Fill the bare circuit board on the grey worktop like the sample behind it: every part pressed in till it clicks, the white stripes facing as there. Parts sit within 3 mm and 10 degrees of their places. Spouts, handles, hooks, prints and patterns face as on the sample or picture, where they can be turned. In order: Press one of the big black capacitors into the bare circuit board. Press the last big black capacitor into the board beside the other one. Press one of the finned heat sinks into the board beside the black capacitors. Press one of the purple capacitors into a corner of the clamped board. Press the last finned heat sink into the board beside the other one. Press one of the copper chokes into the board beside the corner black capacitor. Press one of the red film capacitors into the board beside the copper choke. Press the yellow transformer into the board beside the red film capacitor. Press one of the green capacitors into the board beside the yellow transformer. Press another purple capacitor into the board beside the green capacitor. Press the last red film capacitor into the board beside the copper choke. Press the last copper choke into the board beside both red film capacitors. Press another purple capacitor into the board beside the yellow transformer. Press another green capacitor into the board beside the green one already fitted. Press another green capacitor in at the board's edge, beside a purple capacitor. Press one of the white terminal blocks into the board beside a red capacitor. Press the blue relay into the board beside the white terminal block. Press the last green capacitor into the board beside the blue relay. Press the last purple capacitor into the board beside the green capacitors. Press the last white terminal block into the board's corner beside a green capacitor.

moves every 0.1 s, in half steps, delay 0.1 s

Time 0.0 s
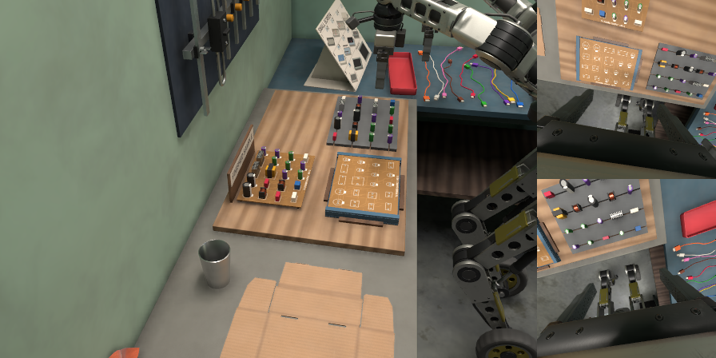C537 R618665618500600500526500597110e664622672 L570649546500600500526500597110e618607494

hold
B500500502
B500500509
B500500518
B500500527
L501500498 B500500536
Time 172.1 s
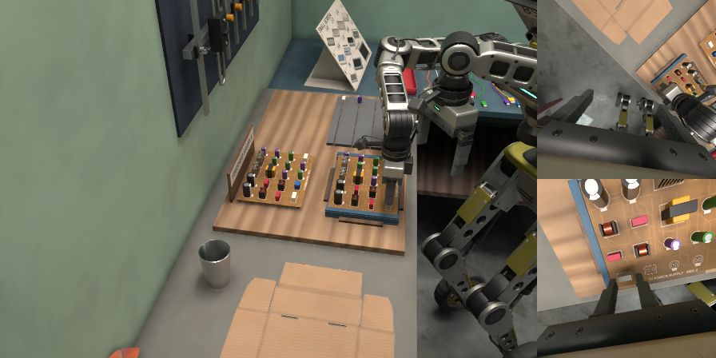C537 R574707503500600500522500598032e581643574 L582648456500600500468500595110e651607438

R519474595
R524492608
R524500612
R524500614
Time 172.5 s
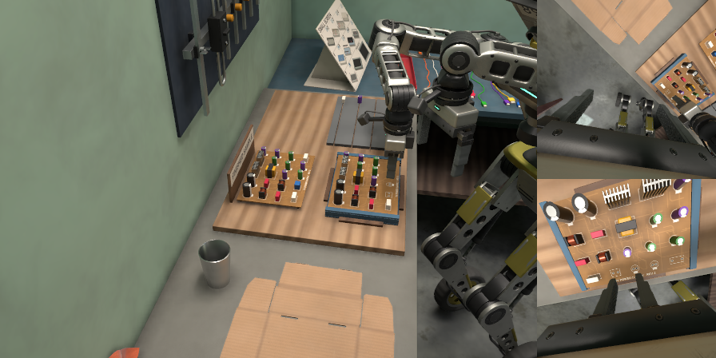C537 R578704521500600499522501598032e580640590 L582648456500600500468500595110e651607438

R524500614
R525502615
R525502615
R524502614e555504608
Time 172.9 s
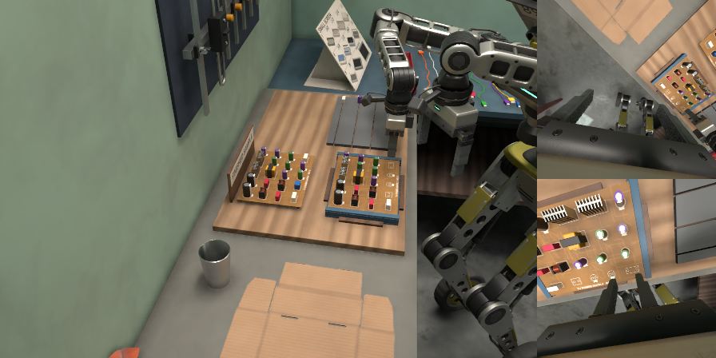C537 R583704545500600499522501598032e585641615 L582648456500600500468500595110e651607438

R524502614
R524500612
R524500612
R524502614
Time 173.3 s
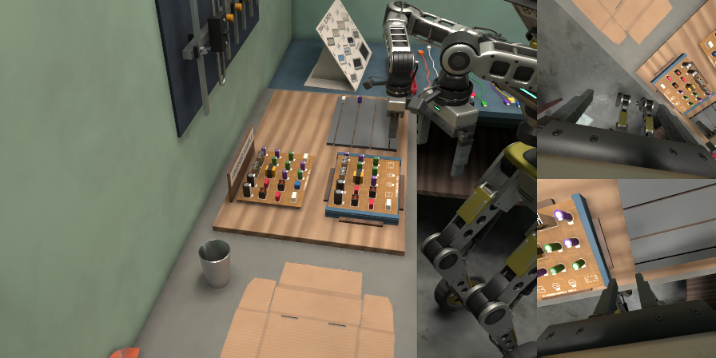C537 R588704569500600499522501598032e599644638 L582648456500600500468500595110e651607438

R525502615
R524500614
R523500616
R523500616
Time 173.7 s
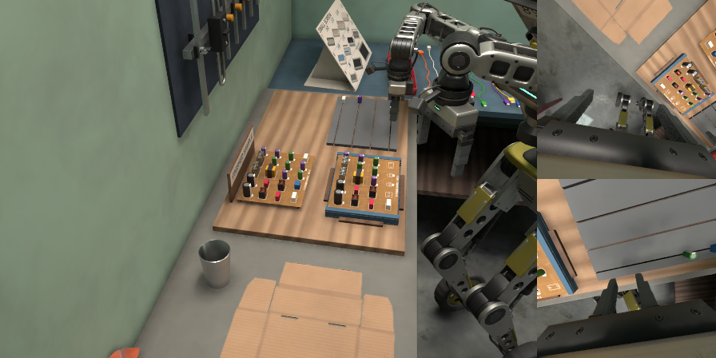C537 R593704593500600499522501598032e623652656 L582648456500600500468500595110e651607438

R525502615e628546526
R523502616e621546512
R523502616e612530502
R524504614e604500496
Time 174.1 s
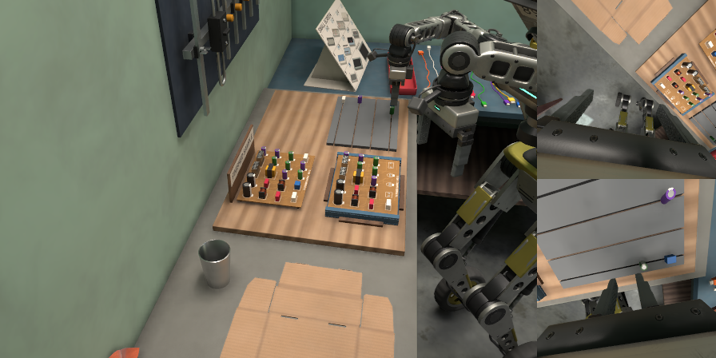C537 R598704617500600499522501598032e650662663 L582648456500600500468500595110e651607438

R522520603e586482493
R516536585e567490491
R509544551
R504542521
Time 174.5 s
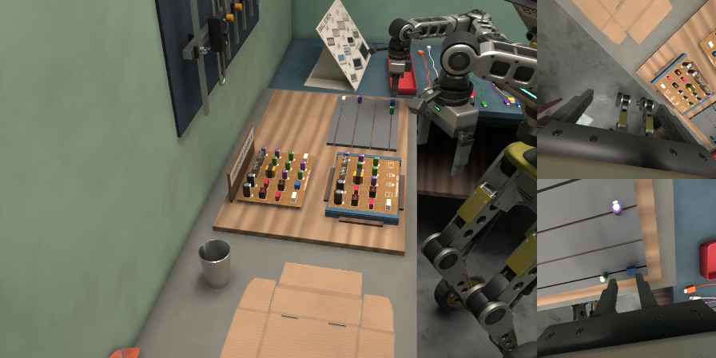C537 R602709637500600499522501597032e669661661 L582648456500600500468500595110e651607438

R502526505
hold
hold
R499514497
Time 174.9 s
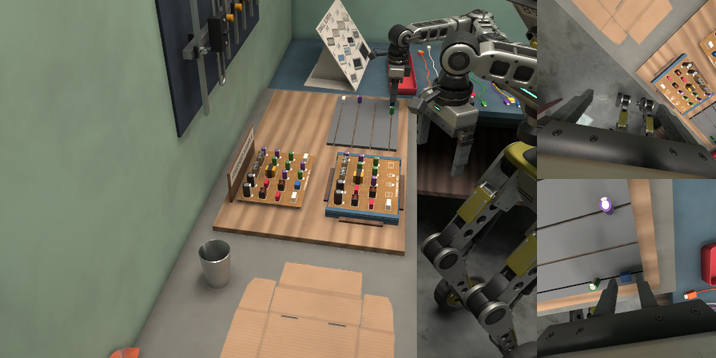C537 R603714638500600499522501598032e671661661 L582648456500600500468500595110e651607438

R499526497
R500528500
R500520500
hold
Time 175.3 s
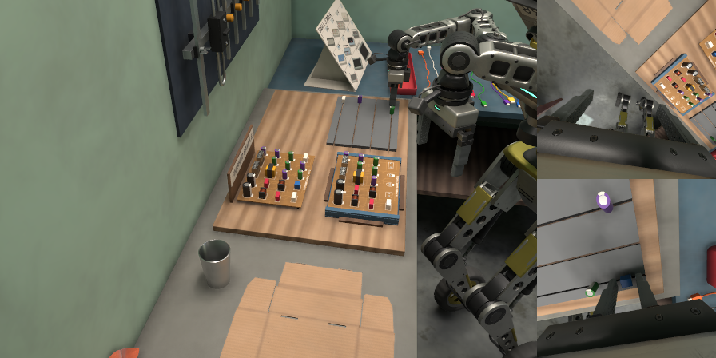C537 R603718638500600499522500598032e671660661 L582648456500600500468500595110e651607438

R500502500
hold
R500500500500500500468
hold
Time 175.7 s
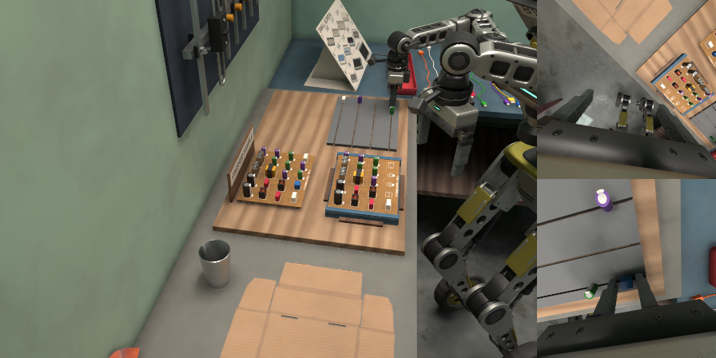C537 R602719638500600499522500598029e671660661 L582648456500600500468500595110e651607438

hold
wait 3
R501472498e498504499
R499446493e496506500
R492440466
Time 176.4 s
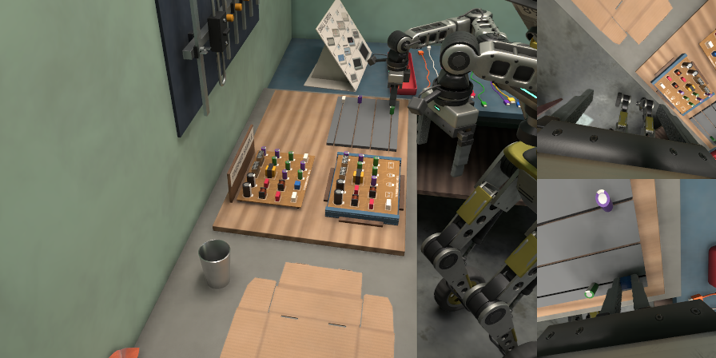C537 R602715637500600500522500598017e670661661 L582649456500600500468500595110e651607439

R487450438
R480470413
R478488397
R477500390500500500500e393486503
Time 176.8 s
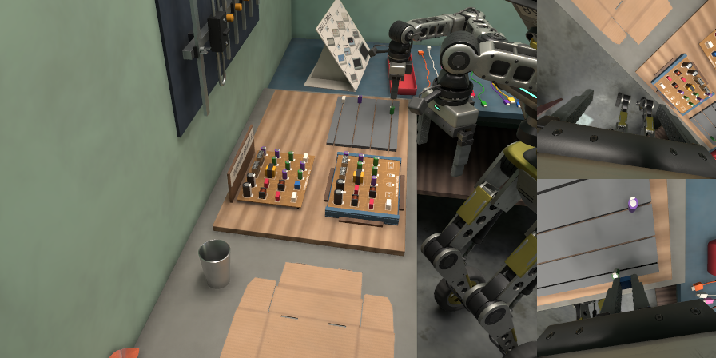C537 R600707626500600500522500598017e662659662 L582648456500600500468500595110e651607438

R475502390e383488494
R475500390
R477498390
R477500389
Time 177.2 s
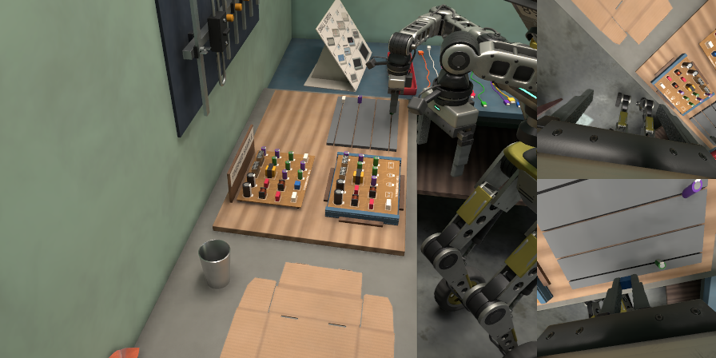C537 R595707603500600500522500598017e636656661 L582648456500600500468500595110e651607438

R476500388
R477500390
R477500390
R475500390e402478407
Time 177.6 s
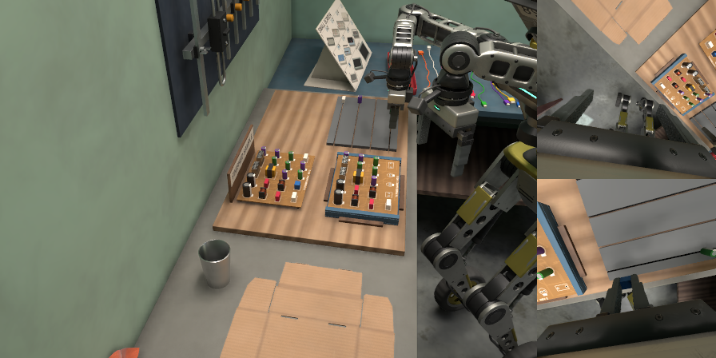C537 R590707579500600501522499598017e609650648 L582648456500600500468500595110e651607438

R475500390
R477498390
R477500389
R477500390
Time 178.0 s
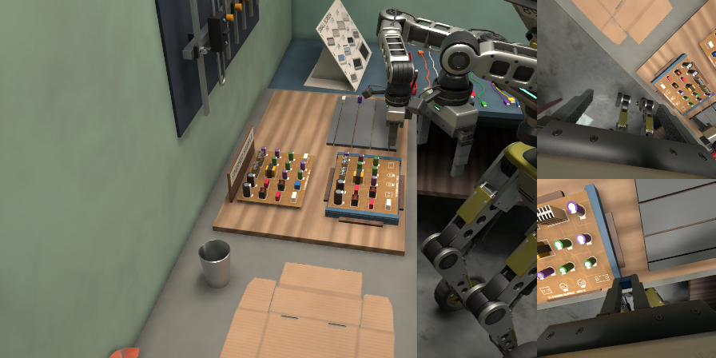C537 R585706556500600500522499597017e591647627 L582648456500600500468500595110e651607439

R477500390
R477500390e470492392
R476502392
R476508397
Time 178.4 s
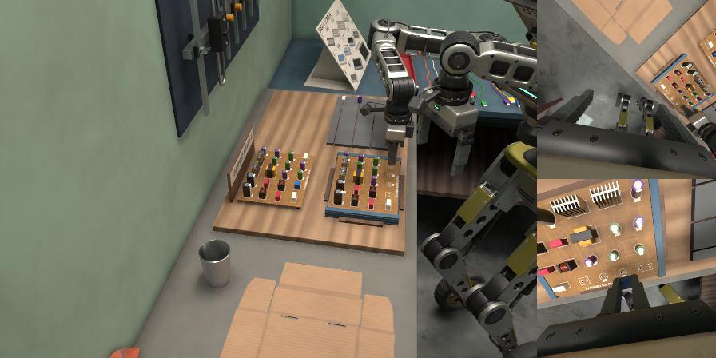C537 R580707532501600500522499597017e581646604 L582648456500600500468500595110e651607439

R480520407
R485530437
R491534470
R495524491
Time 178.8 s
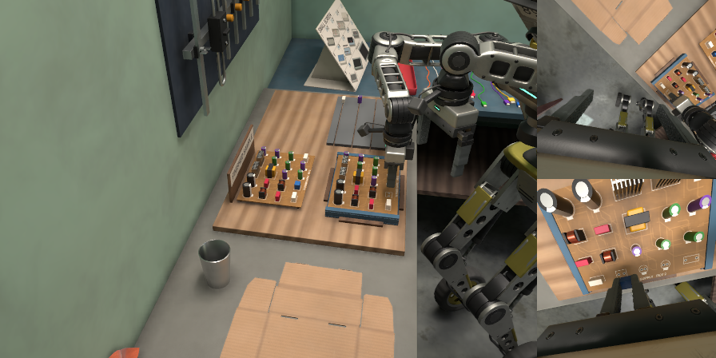C537 R577710513501600500522499597017e580648585 L582648455500600500468500595110e651607439

hold
hold
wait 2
R500504500
R500512500
